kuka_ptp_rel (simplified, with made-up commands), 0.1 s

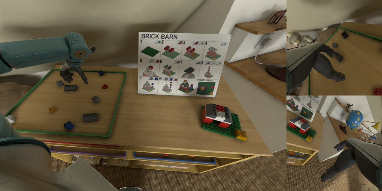R joints 19 82 27 138 77 -88 44, 455 -355 199, 0 0 -100, 100 0 0, 96, tips 15 -12 123, 21 106 124, 4 106 125. L joints 94 89 -81 112 61 -110 131, 414 559 78, 0 0 -100, 36 -93 0, 77, tips 15 -1 124, 24 -92 125, 6 -93 125. Torso joints 111. Base. Head 32 49. Camera 230 41 456, 56 35 -76, 53 -85 0

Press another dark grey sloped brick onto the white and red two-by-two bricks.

L: PTP_REL {A1 -0.68, A2 0.49, A3 -0.03, A4 -3.29, A5 0.73, A6 0.76, A7 0.65}
L: GRIP(76.7)
